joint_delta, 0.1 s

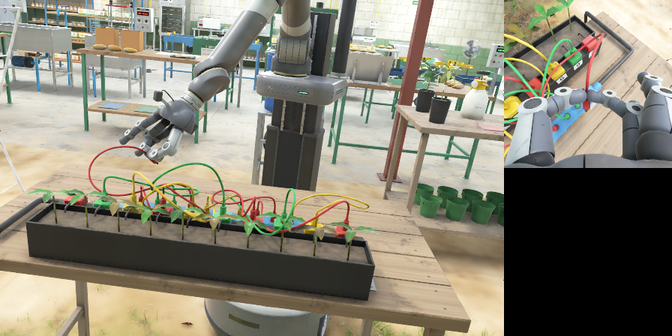R joints -19 49 -30 106 9 -7 117, 743 -142 186, 57 -34 -75, -48 -88 3, 0, tips 0 -15 158, 30 94 176, 0 8 160, -30 94 176. Torso joints 875. Base. Camera 1640 534 572, -87 -36 -34, -41 91 9

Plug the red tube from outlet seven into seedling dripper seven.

R566514537489451372536501t500509495i500500500m500487492r500501500 T499 B500500500
